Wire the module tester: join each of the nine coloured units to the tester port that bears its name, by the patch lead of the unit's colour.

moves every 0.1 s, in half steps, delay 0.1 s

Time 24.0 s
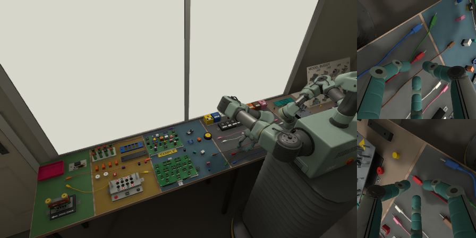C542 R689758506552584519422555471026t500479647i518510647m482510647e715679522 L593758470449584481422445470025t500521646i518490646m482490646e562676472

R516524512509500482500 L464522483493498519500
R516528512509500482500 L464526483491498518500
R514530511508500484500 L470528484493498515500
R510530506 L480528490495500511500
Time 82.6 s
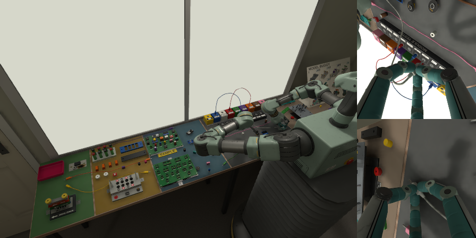C542 R684769525565575493425566507004t500493643i511503645m489503645e705686521 L600735502524571566477570433004t500507643i512496646m489496646e528701425

R501482498501500505500 Li488502494
R498466499501500510500
R498448499502500513500i481495489m519496490
R497442498501502514500
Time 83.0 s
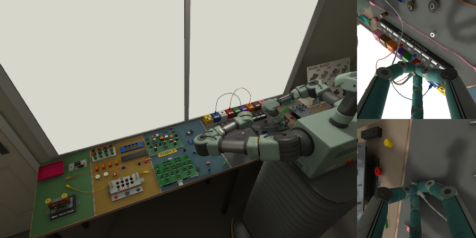C542 R684767525564577493423564507004t500493643i511503645m489503645e706684521 L600735502524571566477570433004t500507643i512496646m489496646e528701425

R497446498502502513500
R498460499501502510500
Rt500504498i480495489m520496489
R501488498 Lm512501494
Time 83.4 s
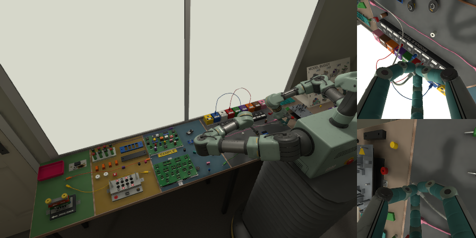C542 R683759525558581494419558508004t500494643i511504645m489503645e711677522 L600735502524571566477570433004t500507643i512496646m489496646e528701425

hold
hold
Rm520496489
R501494498 Lt500498499i486502493m514503493
R500484500501500503500i480496488e507500500 L501492498t500495497i482505490m518505490
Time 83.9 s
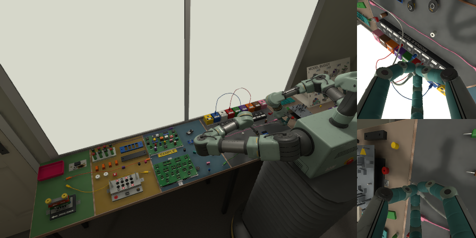C542 R683758525557582493418557509004t500494643i511504645m489504645e712677522 L600735502524571566477570433004t500507643i512496646m489496646e528701425

R497466501501500505500m520497489 L500488500
R495438501504502509500t500503499 L499478502m519505489
R492410502503502514500i480496489 L497470505500498500500i482505489
R484384504505504519500t500502499 L492462509i481505489
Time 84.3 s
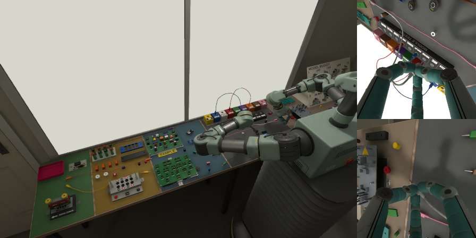C542 R683754525555583494417555509004t500494643i511504645m489504645e714674522 L599734503524571566477570433003t500505642i511496645m489496645e528700425

R474372505505504522500 L483458513500496500500
R451380512507506530500 L469464521500496500500
R423400519509506536500e503452495 L454472526500494500500t500497499
R396432526510508541500t500502499i479496488e488490500 L444480531i481504490
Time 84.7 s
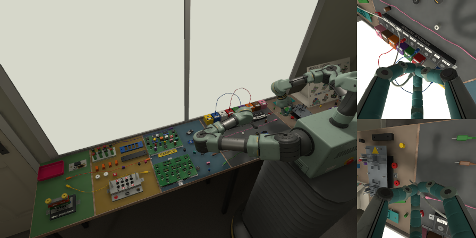C542 R678735526544589496411545512004t500494643i511504645m489504645e718660522 L597728505522571566478570432003t500505642i511496645m489496645e527695426

R379460530511508544500 L437484534500494500500
R371480532511508544500 L436486536500494500500m520504489
R368490532512508545500t500501500m521497489 L436488536502494501500i481504489
R368492532512508545500 L439494535502494501500
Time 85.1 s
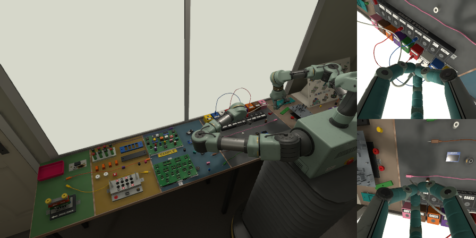C542 R659727531522598500404522518004t500494643i511504645m489504645e715659522 L587726510521571567480570431003t500505643i511496645m489496645e524692423

R368492532512508545500 L441500536502494501500
R370492533512508545500 L449514534500494500500t500498499
R370492533512508545500 L458528535
R368492532511508547500 L472544530500496500500
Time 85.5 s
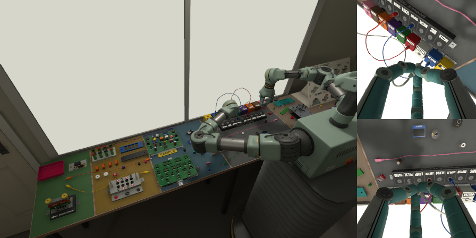C542 R637726537498600506403497524004t500494644i511504645m489504645e708665523 L577726517518571568482570431003t500505643i511496645m489496645e523691422

R368492532511508547500 L486552527
R368492532511508547500t500501500 L495560520i480504489
R369494531514508546500t499500500 L500560519
R369496531514510546500 L501560517502498501500
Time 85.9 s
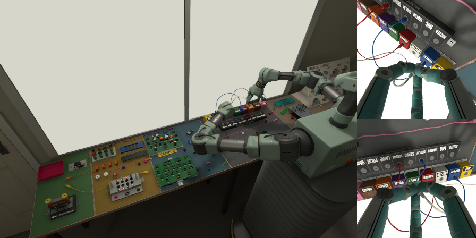C542 R614725543474596512408471527004t500494644i511504645m489504645e699672522 L573734522517571568483570431003t500505643i511496645m489496645e525695422

R373502533514510546500m522498488 L504556516i481504489m520503489
R386526534512508545500 L503550514t500499499
R408556533512508545500i478496487 L504542512
R434584528511506539500t500499500 L504538512
